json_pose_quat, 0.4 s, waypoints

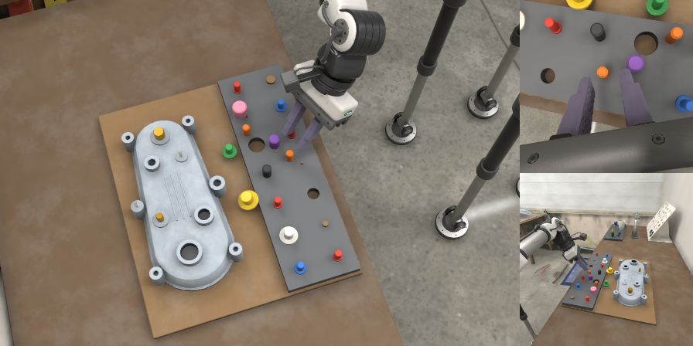R 642 150 81, 48 16 -86, 33 -94 0, 27. Base. Camera 885 649 1134, -14 -39 -91, -93 36 -1
{"arm": {"position": [0.642, 0.150, 0.081], "rotation": [0.041, -0.952, -0.161, -0.257], "gripper": 0.027}, "base": [0.000, 0.000, 0.000]}

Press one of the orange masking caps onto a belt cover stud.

{"arm": {"position": [0.657, 0.160, 0.047], "rotation": [0.042, -0.952, -0.161, -0.257]}}
